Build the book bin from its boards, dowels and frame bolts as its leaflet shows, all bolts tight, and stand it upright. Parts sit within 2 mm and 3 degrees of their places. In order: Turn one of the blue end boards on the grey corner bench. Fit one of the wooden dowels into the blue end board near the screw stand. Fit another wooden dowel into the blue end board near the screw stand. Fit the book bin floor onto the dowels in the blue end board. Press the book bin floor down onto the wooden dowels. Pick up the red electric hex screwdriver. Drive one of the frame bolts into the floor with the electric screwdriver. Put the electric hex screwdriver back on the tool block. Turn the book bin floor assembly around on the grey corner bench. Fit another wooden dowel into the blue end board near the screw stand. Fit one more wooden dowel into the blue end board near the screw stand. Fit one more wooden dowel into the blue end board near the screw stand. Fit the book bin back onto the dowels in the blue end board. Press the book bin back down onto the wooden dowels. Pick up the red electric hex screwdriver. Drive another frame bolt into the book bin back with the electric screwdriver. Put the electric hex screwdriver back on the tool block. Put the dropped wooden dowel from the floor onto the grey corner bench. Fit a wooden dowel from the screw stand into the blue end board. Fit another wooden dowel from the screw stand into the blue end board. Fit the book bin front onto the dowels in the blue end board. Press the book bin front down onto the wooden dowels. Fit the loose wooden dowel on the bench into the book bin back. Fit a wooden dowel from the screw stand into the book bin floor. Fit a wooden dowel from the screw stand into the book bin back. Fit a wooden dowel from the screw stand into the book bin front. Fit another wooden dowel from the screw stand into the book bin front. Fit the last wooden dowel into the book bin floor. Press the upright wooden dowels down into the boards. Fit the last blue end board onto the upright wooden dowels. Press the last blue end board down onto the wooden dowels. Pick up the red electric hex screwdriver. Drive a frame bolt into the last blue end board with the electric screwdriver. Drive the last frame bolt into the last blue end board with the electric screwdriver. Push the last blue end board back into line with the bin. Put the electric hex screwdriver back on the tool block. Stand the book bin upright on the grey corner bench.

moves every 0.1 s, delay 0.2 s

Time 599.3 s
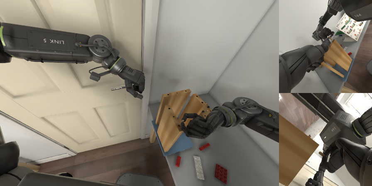C547 R535577290407507537463499407000t515530590i516546591m505538554r491535548l482535544e630563240 L500574317519598494406520528000t561428558i517465553m504466553r492469549l482469546e407519295

R499507501
R499504499
hold
hold
hold
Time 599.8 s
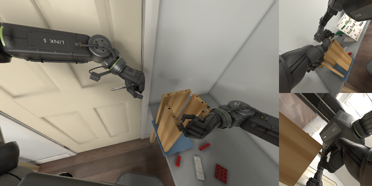C547 R535580291407502537463496407000t514530590i516546591m505538554r491535548l482535544e629565241 L500574317519598494406520528000t561428558i517465553m504466553r492469549l482469546e406519295

hold
R500500499
R500501499
R500503499
R499504499
R499504499
R499503499
R499502499
